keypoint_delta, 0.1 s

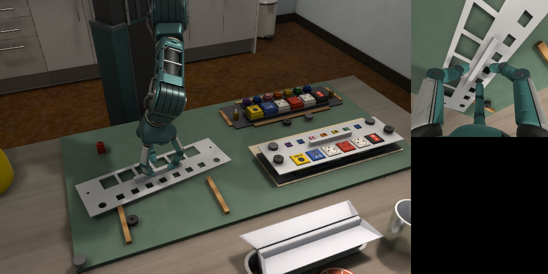R -128 646 727, -3 100 -3, 53 0 -85, 45, tips 0 -31 153, 27 15 153, -27 16 153. Base. Camera 1457, 0 61 79, 100 1 0

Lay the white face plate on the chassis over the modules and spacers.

R501505500504500494496500506t500506500i494497500m505497500 B500500500
